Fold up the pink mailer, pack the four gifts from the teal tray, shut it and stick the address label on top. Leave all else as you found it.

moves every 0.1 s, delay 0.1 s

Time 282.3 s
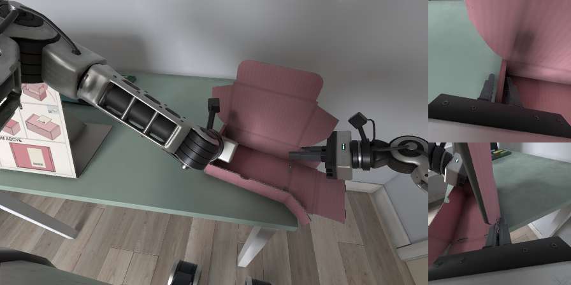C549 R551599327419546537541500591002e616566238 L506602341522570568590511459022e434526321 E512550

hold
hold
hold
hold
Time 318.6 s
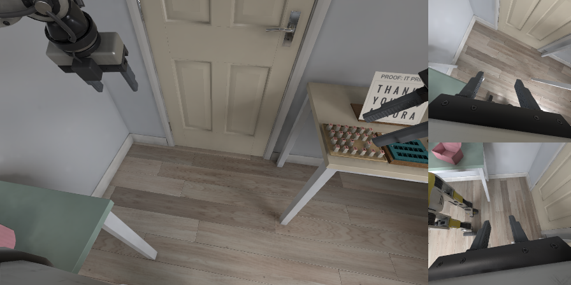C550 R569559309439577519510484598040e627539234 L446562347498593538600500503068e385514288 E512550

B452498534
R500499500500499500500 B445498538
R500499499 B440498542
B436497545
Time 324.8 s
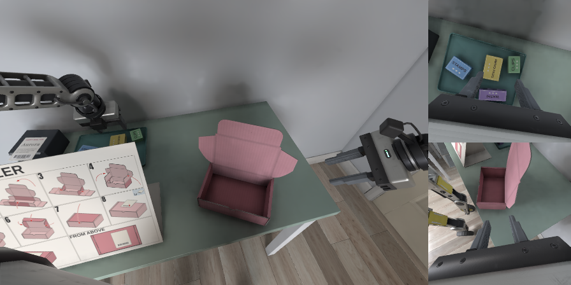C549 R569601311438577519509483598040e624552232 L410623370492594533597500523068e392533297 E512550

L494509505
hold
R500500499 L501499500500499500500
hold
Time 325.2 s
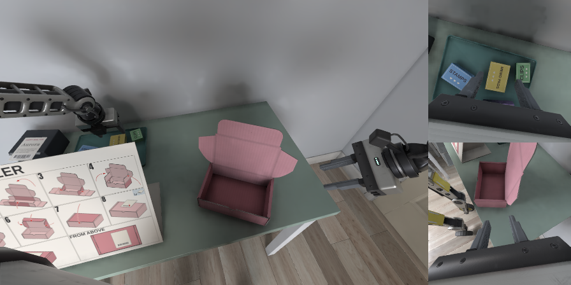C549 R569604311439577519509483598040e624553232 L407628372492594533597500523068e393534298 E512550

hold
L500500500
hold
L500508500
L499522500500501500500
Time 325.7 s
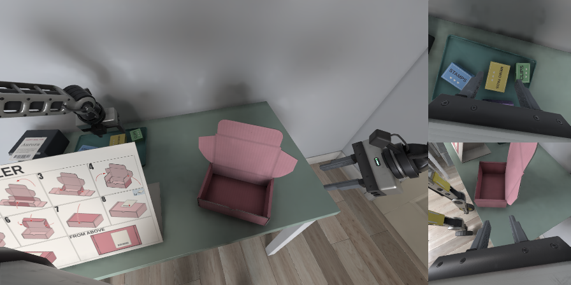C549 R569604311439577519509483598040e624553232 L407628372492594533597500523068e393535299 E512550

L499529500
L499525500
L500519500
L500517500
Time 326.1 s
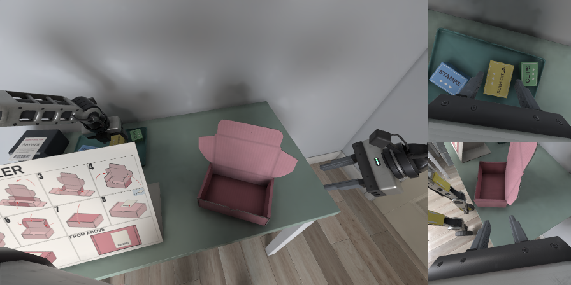C549 R569604311439577519509483598040e624552232 L407638372492594533597500523068e397541301 E512550

L499514500
L500507500
hold
hold
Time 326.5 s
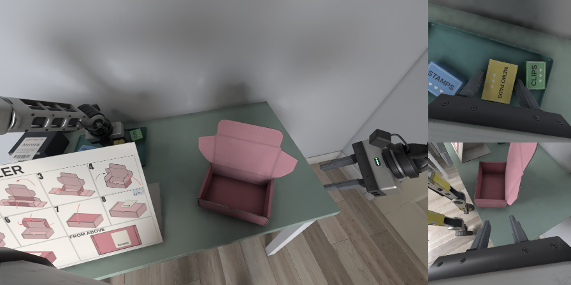C549 R569604311439577519509483598040e624552232 L407643372492594533597500522068e399543302 E512550

L500500500500500500497
L500500500500500500497
L500500500500500500497
hold
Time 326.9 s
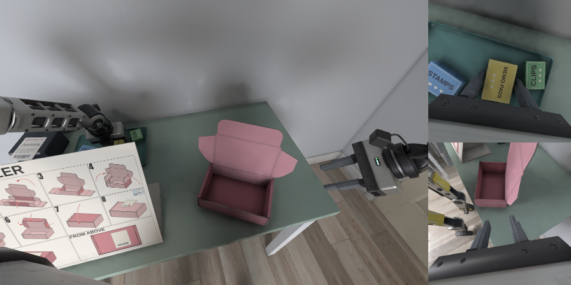C549 R569604311439577519509483598040e624552232 L407643372492594533597500522062e399543302 E512550

L500500500500500500497
hold
L500500499500500500497
hold
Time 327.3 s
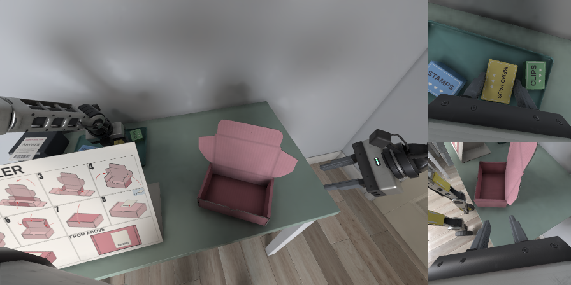C549 R569604311439577519509483598040e624553232 L407643372492594533597500522056e399543302 E512550

L500500500500500500497
hold
L500500500500500500497
L500500500500500500497
L500500500500500500497
L500500500500500500497
L500500500500500500497
L500500500500500500497
L500500500500500500497
L500489500500500500497
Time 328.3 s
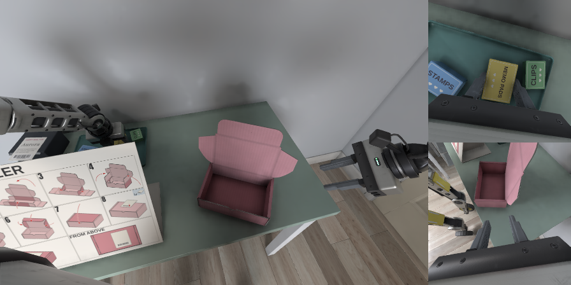C549 R569604311439577519509483598040e624553232 L407643372492594533597500522055e399543302 E512550

L501470500500500500497e489480496
L511458500500500500497
L528457498500500500497
L542461497500500500497
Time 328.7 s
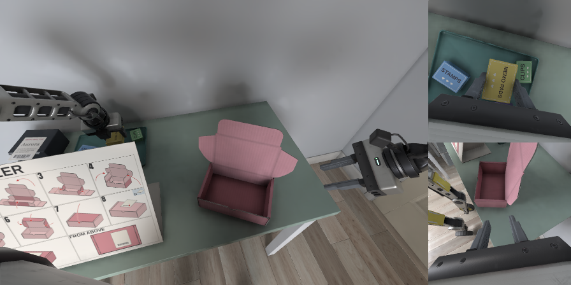C549 R569604311439577519509483598040e624552232 L413628372492594534597500522055e394534300 E512550

L551464496500500500497
L555466496500500500497
L556467496
Re500500500 L555468494e518485515
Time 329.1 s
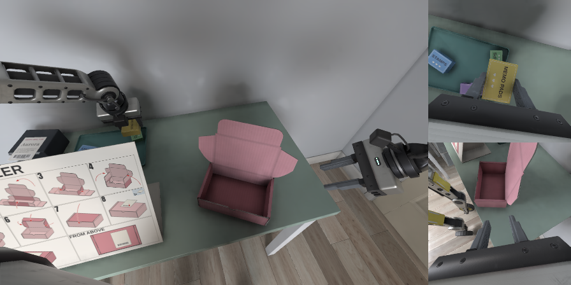C549 R569604311439577519509483598040e624552232 L435613370492594534597500522055e398528303 E512550

L555470490500502500500
L554473483499506500500
L553477474499510500500
L549482464500513500500
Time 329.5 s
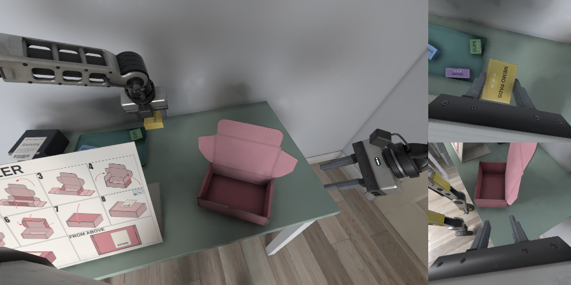C549 R569604311439577519509483598040e624552232 L459601362495594534599500515055e405522308 E512550

L545488456500516500500
L543493453500518499500e511493506
L544497453500518499500
L546502455499516500500
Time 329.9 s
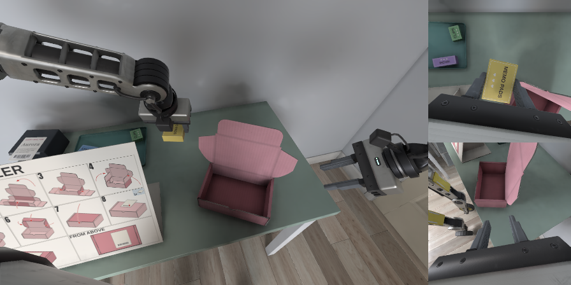C549 R569604311439577519509483598040e624553232 L478597343504594535599500489055e410520311 E512550

L549510459499513500500
L551517466500510500500
L553523473500506500500
Re500501500 L554527478500503500500e559520514
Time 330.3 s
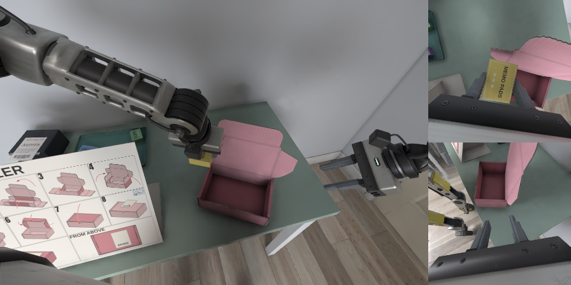C549 R569604311439577519509483598040e624553232 L500604327508594533597501475055e429525319 E512550

L554530480500502499500e560523508
L553531481500502499500
L553530481500502499500
L541523486500502499500
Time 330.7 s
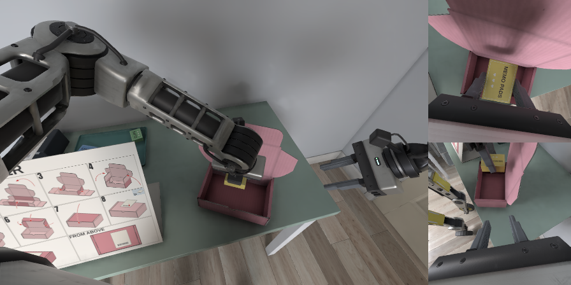C549 R569604311439577519509483598040e624552232 L523617318509594533596500472055e455536320 E512550

L520511493
hold
L499500501500500500500
hold
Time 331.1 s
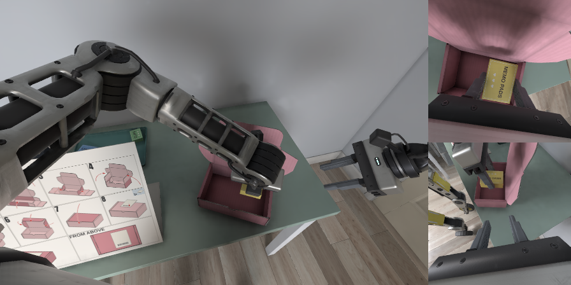C549 R569604311439577519509483598040e624552232 L528620317510594533596500471055e460538319 E512550

hold
L500520501
L500539501
L500547500
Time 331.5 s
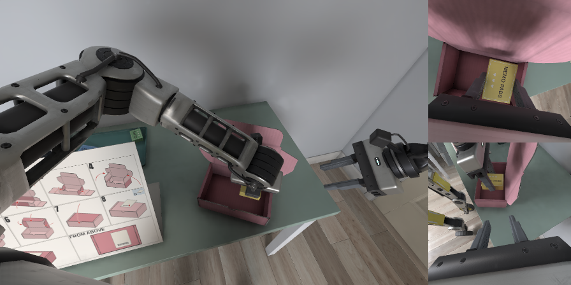C549 R569604311439577519509483598040e624552232 L528628317510594533596500471055e461543318 E512550

L500542499
L500531499
L500520500500500500510
L500509500500500500507
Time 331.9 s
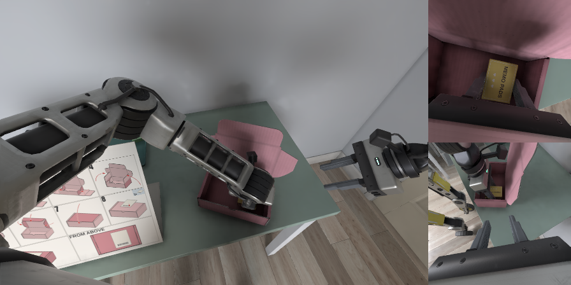C549 R569604311439577519509483598040e624552232 L528642317510594533596500471065e464552315 E512550

hold
hold
hold
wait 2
L500472500
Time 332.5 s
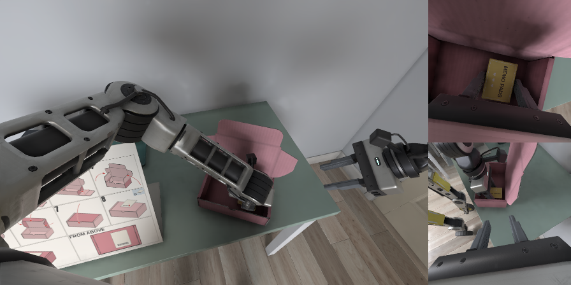C549 R569604311439577519509483598040e624552232 L528643317510594533596500471062e464552315 E512550

L497446502
L483442509
L467453517
L455462523
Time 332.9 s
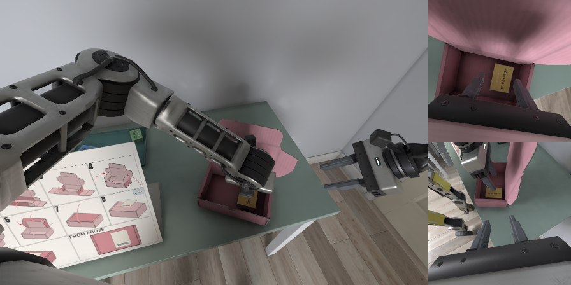C549 R569604311439577519509483598040e624553232 L521621320510594533596500471062e453537320 E512550

L448468526
L445471528
L445472528
L445473528500498501500
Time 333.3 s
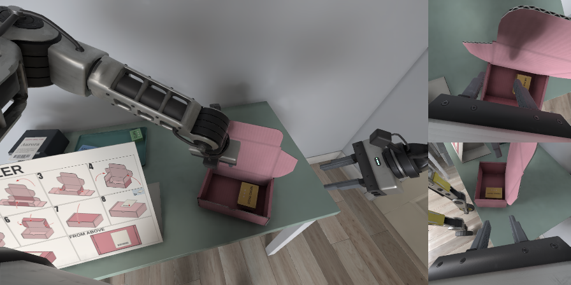C549 R569604311439577519509483598040e624552232 L498608332510594533596500471062e428525319 E512550

L444475528500495501503
L441481528500486500500
L439489527500476500500e462492478
L441499524500468501500
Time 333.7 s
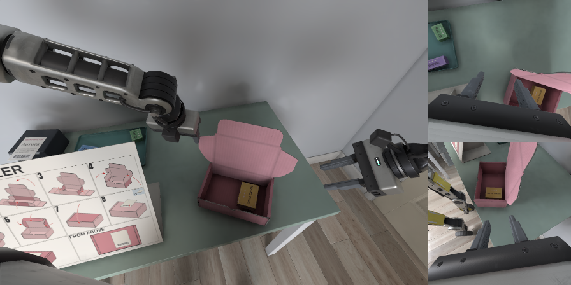C549 R569604311439577519509483598040e624552232 L473599344504594534600499490065e407520310 E512550

L446505521500464501500
L449509517500462500500
L451511515500461500500
L449514514500462500500
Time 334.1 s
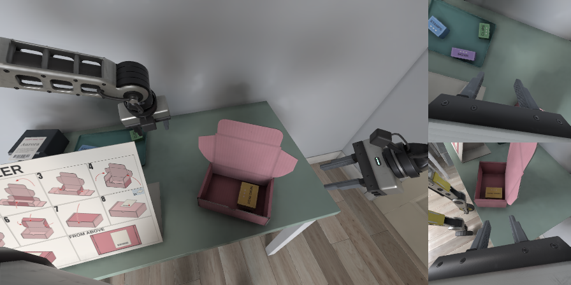C549 R569604311439577519509483598040e624552232 L451603352485594530589500545065e400522305 E512550

L445516513500463501500
L440519511500467501500e489507491
L438521509501472500500e489507490
L437522506501477500500e488508488
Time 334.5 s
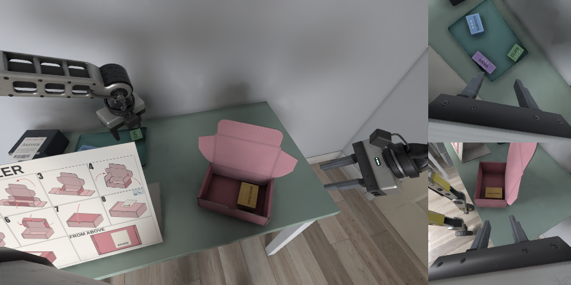C549 R569604311439577519509483598040e624553232 L426611357472594520557500582065e396526301 E512550

L437524504500481500500e490510490
L437524504500484500500
L437524504500484500500
L438523504500484500500
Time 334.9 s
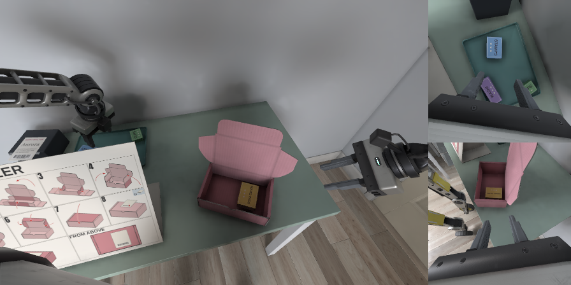C549 R569604311439577519509483598040e624552232 L398621359468594511533500594065e392530298 E512550

L442521504500485501500
L464513502501491501500
L488505501501497500500
hold
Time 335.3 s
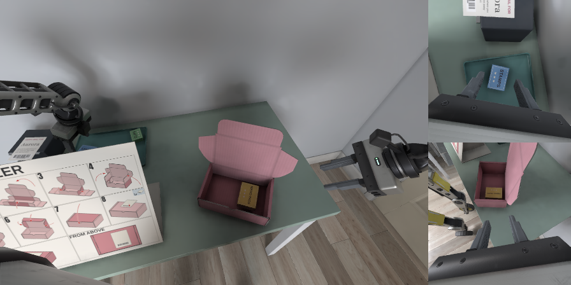C549 R569604311439577519509483598040e624553232 L382627360467594506519500598065e393535298 E512550

hold
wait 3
L501500500
hold
hold
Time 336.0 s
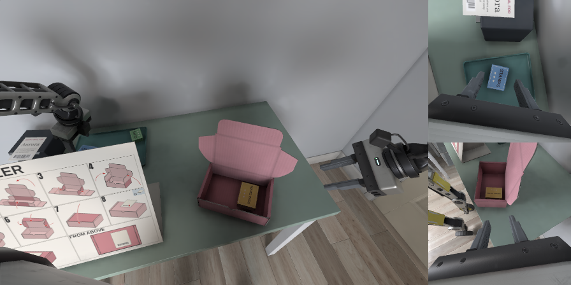C549 R569604311439577519509483598040e624553232 L382627360466594507519500598065e393535298 E512550

hold
L501514500
L501528500
L500529500
L500522500
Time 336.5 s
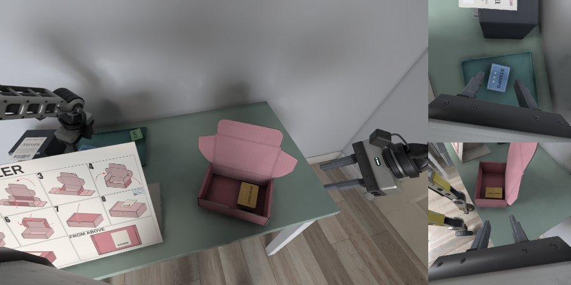C549 R569604311439577519509483598040e624553232 L382635360466594506519500598065e396540300 E512550

L500518500
L500516500
L501510501
hold
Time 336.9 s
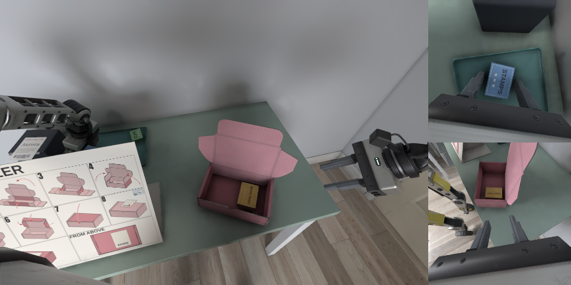C549 R569604311439577519509483598040e624552232 L382643360466594506519500598065e400544302 E512550

L500500500
L500500500500500500497
hold
L500500500500500500497
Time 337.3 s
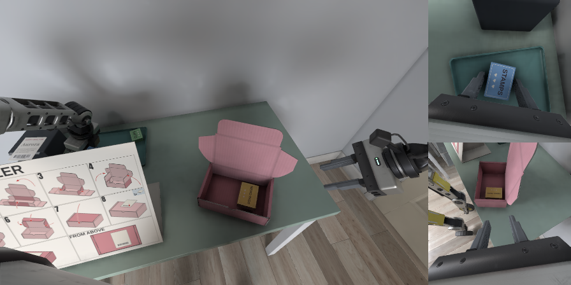C549 R569604311439577519509483598040e624553232 L382643361466594507519500598062e400544302 E512550

hold
L500500500500500500497
L500500500
L500500500500500500497
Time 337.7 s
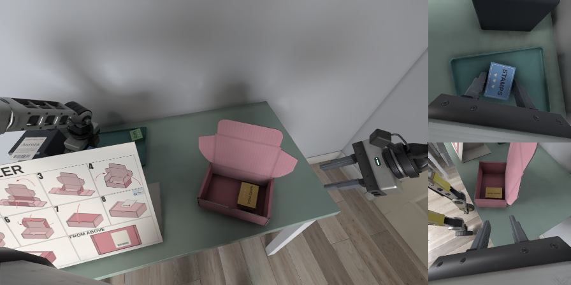C549 R569604311439577519509483598040e624553232 L382643361466594507519500598056e400544302 E512550

hold
L500500500500500500497
hold
L500500500500500500497
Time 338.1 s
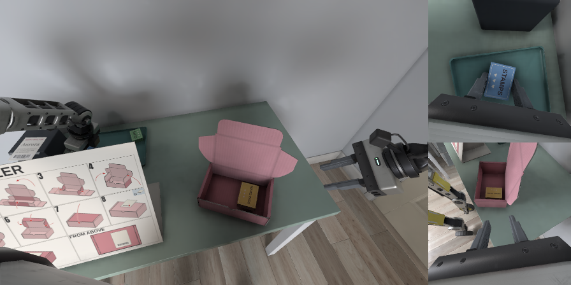C549 R569604311439577519509483598040e624553232 L382643361466594507519500598050e400544302 E512550

hold
L500500500500500500497
hold
L500500500500500500497
L500500500500500500497
L500500500500500500497
L500500500500500500497
L500500500500500500497
L500497500500500500497
L502480500500500500497
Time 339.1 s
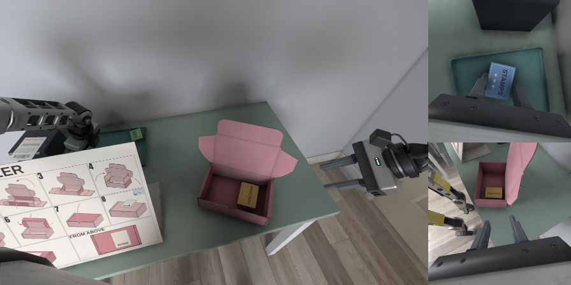C549 R569604311439577519509483598040e624553232 L383642361466594507519500598047e399544302 E512550

L506462500500500500497
L524460500500500500497
L545469500500500500497e499479503
L559477501500500500497e509483511
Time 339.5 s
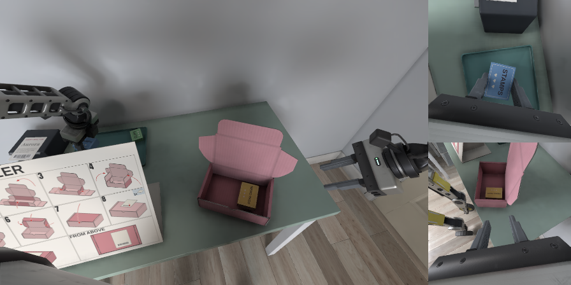C549 R569604311439577519509483598040e624553232 L393628361467594507519499598047e395534300 E512550

L564481501499500500497
L564483500499500500497
L565484499500501500497
L565486495500505500497
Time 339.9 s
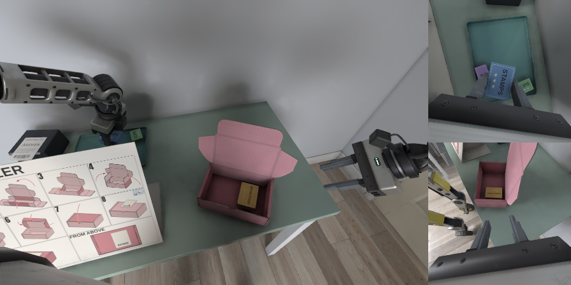C549 R569604311439577519509483598040e624553232 L420620360466594507520500598047e403530307 E512550

L565488490500511500497
L564492484500518500500
L562495477500525500500e520494512
L560499471499531500500e520494511
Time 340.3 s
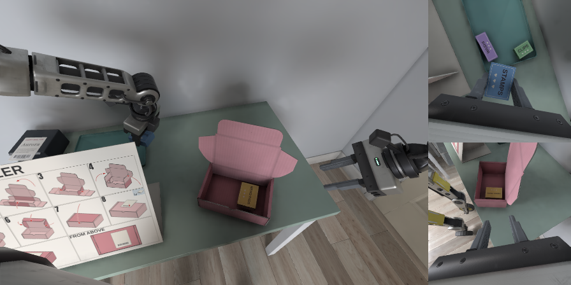C549 R569604311439577519509483598040e624553232 L448616353469594516544500590047e412528313 E512550

L559501468499534500500
L559502467500535500500
L559502466500535499500
L559502465499535499500
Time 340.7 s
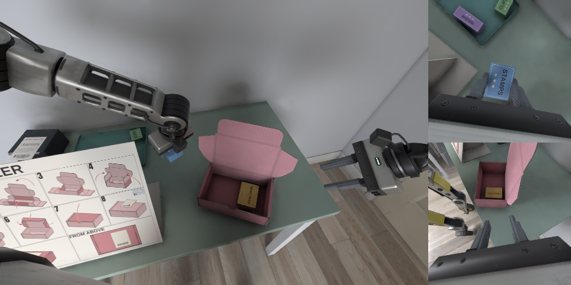C549 R569604311439577519509483598040e624552232 L473616339481594529583500556047e422528317 E512550

L559502465499536500500
L558502467500537500500e540500509
L556503471500537500500
L549506482500537500500
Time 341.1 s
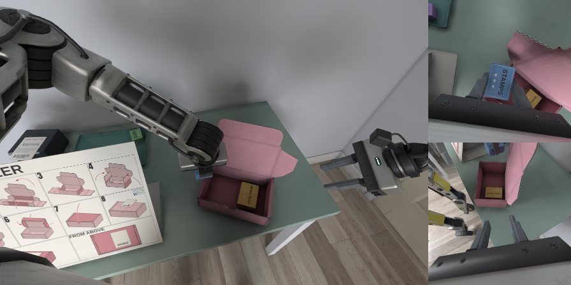C549 R569604311439577519509483598040e624552232 L498617325498594535600500504047e439528321 E512550

L538509492499535500500
L521506498499522499500
L507502500500508499500
hold
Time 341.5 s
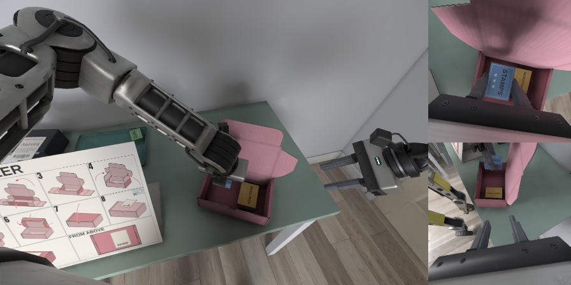C549 R569604311439577519509483598040e624552232 L509619322510594533596500471047e445529321 E512550

hold
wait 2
L499499500
hold
hold
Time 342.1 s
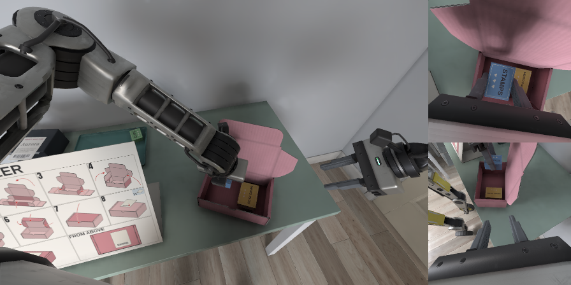C549 R569604311439577519509483598040e624552232 L509619323510594533596500471047e445529321 E512550

hold
L499520500
L499540500
L500547500
L500542500
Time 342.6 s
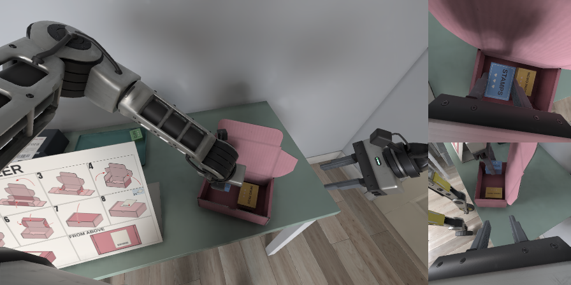C549 R569604311439577519509483598040e624552232 L508630323510594533596500471047e447538320 E512550

L500532499
L500520499500500500510
L500509500500500500507
hold
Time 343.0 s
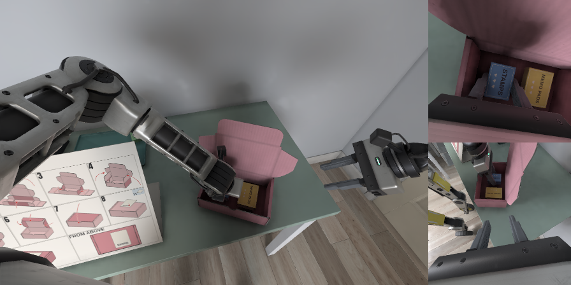C549 R569604311439577519509483598040e624552232 L508642323510594533596500471057e449545319 E512550

hold
hold
hold
L500473500
L498447501
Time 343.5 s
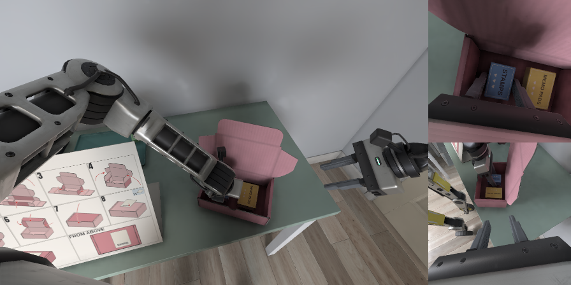C549 R569604311439577519509483598040e624552232 L508642322510594533596500471054e448543320 E512550

L489439507e481451506
L479444513e470453502
L469450520e458457496
L462455524
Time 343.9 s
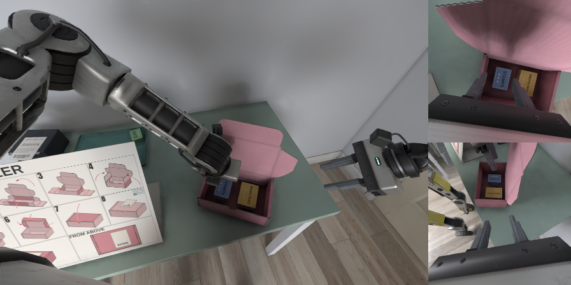C549 R569604311439577519509483598040e624553232 L502617326510594533596500471054e435524320 E512550

L459459526500498501500
L458464528500495500500
L454479532500487500500e455497481
L451497536500479500500
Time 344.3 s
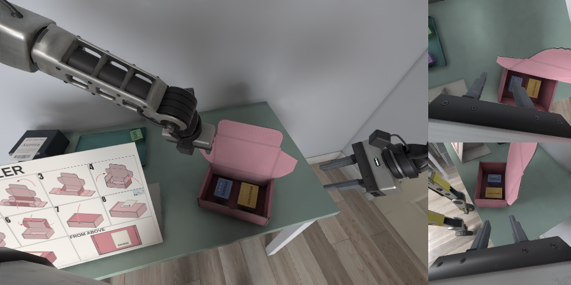C549 R569605311439577519509483598040e624553232 L485601338509594534597499476054e415515313 E512550

L452517537499472501500
L455529536500469501500
L456534535500470500500
L455533534501474500500e495526499
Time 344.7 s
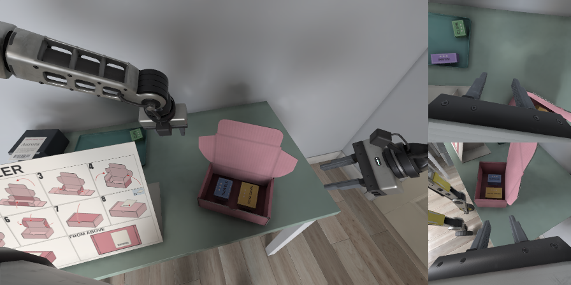C549 R569604311439577519509483598040e624552232 L465608354494594533599500517054e410522312 E512550

L453529533501482500500e493524496
Re500499501 L451525533500488500500
L450520534500494500500
L449517534
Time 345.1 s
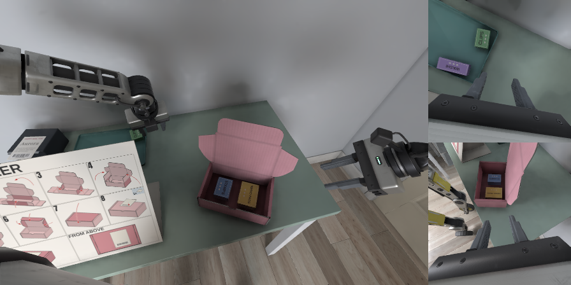C549 R569604311439577519509483598040e624552232 L444620369486594531591500541054e408530310 E512550

R500501500 L448517533
L452515531501500500500
L470509519
L490503507
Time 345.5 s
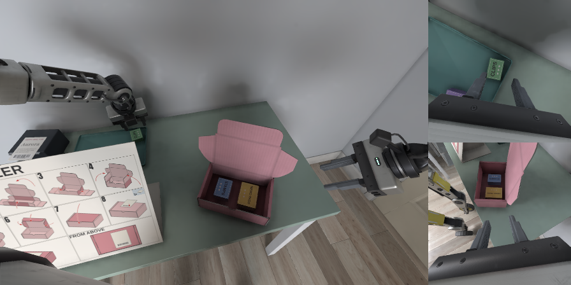C549 R570604311439577519509483598040e624552232 L423627382486594531591500542054e408536310 E512550

hold
hold
hold
hold
